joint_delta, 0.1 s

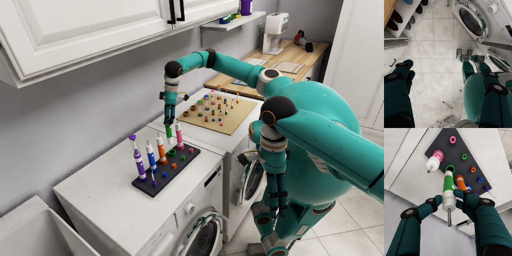R joints 102 68 -69 102 -86 87 139, 522 -194 220, 24 4 -97, -15 99 1, 18, tips 0 -18 146, 12 18 147, -12 17 147. L joints 70 112 -20 136 -50 100 -34, 246 313 277, 0 1 -100, 0 -100 -1, 126, tips 0 75 145, 12 -74 147, -12 -74 147. Torso joints 466. Base. Camera 446 726 772, -3 -83 -55, -99 8 -7

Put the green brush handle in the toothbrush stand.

R479493493518480478518485t500510496i500492497m500493498 L500501500500500499499500 B500500500
